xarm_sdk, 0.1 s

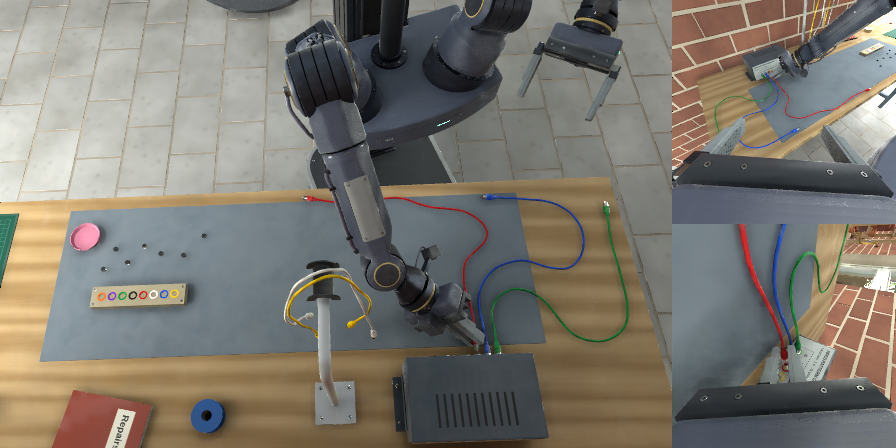R 675 -124 26, 64 55 -54, 18 57 80, 10. L 373 137 209, 57 -62 -54, -79 -60 -13, 110. Base. Camera 789 -389 939, -41 11 -91, 33 94 -3
right.set_servo_cartesian([674.8, -123.8, 25.6, 123.9, 15.2, 140.7])
right.set_gripper_position(75)
left.set_servo_cartesian([373.1, 137.5, 208.6, -166.9, -56.3, -63.4])
left.set_gripper_position(850)
base.move(0.0, 0.0, 0.0)

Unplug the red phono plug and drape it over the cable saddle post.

right.set_servo_cartesian([665.2, -120.4, 26.8, 124.4, 15.4, 140.9])
right.set_gripper_position(0)
left.set_servo_cartesian([373.2, 137.5, 208.6, -166.8, -56.3, -63.5])
base.move(0.1, -0.1, 0.0)
